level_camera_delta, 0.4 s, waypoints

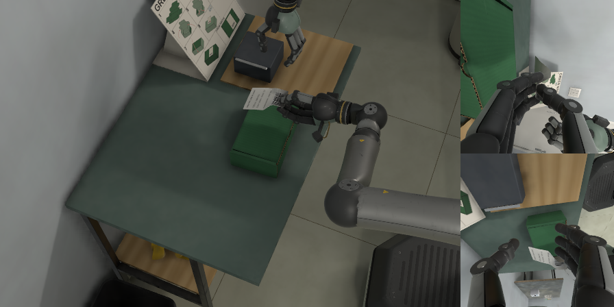R 61 1367 1121, -11 97 -21, 89 0 -45, 60, tips 0 -40 145, 23 38 147, 0 38 146, -23 38 146. L 77 1407 980, -91 21 36, -19 -98 8, 0, tips 0 7 144, 23 1 145, 0 -6 147, -23 0 145. Base. Camera 2371, -4 86 51, 100 5 0

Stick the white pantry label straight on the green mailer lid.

R497502500500500500501t500500500i500500500m500500500r500500500 L497502499499501499500t500496499i500500500m500509495r500500500 B492494512
